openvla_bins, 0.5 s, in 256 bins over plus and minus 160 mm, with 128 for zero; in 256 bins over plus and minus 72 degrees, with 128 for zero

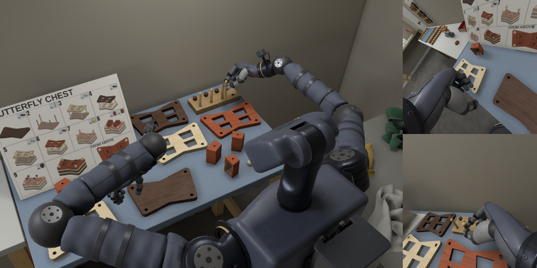R 98 -186 1640, -70 69 19, -44 -63 64, 0, tips 15 35 124, 16 56 126, 6 44 66, -10 41 59, -21 41 53. L -207 168 1253, 11 71 70, 99 -8 -7, 31, tips 15 -24 124, 21 -70 125, 4 -70 125, -12 -71 122, -27 -72 109. Base. Camera 1147, 1 -71 -71

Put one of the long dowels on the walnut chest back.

83 186 71 127 118 117 1 128 128 128 128 128 128 128 128 128 128 128 128 128 128 128 128 128 128 128 128 128 84 128 128 128 128 128 128 128 128 128 128 128 128 128 128 128 128 128 128
